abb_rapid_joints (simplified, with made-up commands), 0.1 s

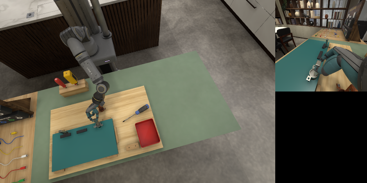R joints 2 45 17 85 -83 56 172, 646 -25 967, 67 -4 -74, -7 -100 -1, 6, tips 12 26 104, 13 51 105, 5 37 53. Torso joints 583. Base. Camera 920 246 1774, -43 4 -90, 25 96 -8
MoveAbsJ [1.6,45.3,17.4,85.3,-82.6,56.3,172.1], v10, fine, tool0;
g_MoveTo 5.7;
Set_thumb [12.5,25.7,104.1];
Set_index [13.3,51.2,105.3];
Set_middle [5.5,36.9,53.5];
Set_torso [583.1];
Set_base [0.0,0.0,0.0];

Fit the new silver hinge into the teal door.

MoveAbsJ [0.3,45.5,15.5,84.6,-80.7,55.4,171.0], v80, fine, tool0;
g_MoveTo 0.0;
Set_thumb [13.7,37.2,100.6];
Set_index [15.1,39.7,101.2];
Set_middle [5.4,36.9,53.4];
Set_base [0.0,0.2,0.0];
